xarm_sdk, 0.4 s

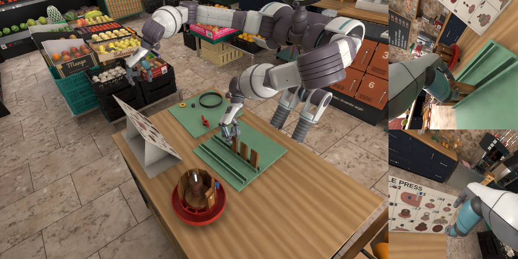R 823 -347 1203, 0 0 -100, 94 -35 0, 43, tips 21 14 154, 21 101 155, 8 54 93. L 595 101 980, 3 47 -88, -99 -13 -10, 12, tips 22 -35 153, 23 -81 155, 9 -55 92. Base. Camera 1136 698 1806, -36 -64 -68, -82 56 -10
right.set_servo_cartesian([823.5, -346.9, 1202.9, 179.7, 0.1, 69.4])
right.set_gripper_position(306)
right.move_thumb(20.9, 14.5, 153.5)
right.move_index(21.4, 101.0, 154.9)
right.move_middle(8.4, 54.4, 92.9)
left.set_servo_cartesian([594.9, 101.3, 979.6, -173.4, 27.6, -79.3])
left.set_gripper_position(89)
left.move_thumb(21.7, -34.9, 152.9)
left.move_index(23.3, -80.9, 154.8)
left.move_middle(8.8, -54.6, 92.4)
base.move(0.0, 0.0, 0.0)

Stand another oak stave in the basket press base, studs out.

right.set_servo_cartesian([823.5, -346.9, 1202.8, 179.8, 0.1, 69.4])
right.set_gripper_position(307)
right.move_thumb(21.4, 14.5, 153.5)
right.move_index(21.5, 101.5, 154.9)
right.move_middle(8.4, 54.4, 93.0)
left.set_servo_cartesian([594.8, 101.4, 979.7, -173.4, 27.5, -79.4])
left.set_gripper_position(38)
left.move_thumb(20.7, -38.9, 152.9)
left.move_index(24.3, -74.7, 154.9)
left.move_middle(8.8, -55.0, 92.1)
base.move(0.1, 0.0, 0.0)
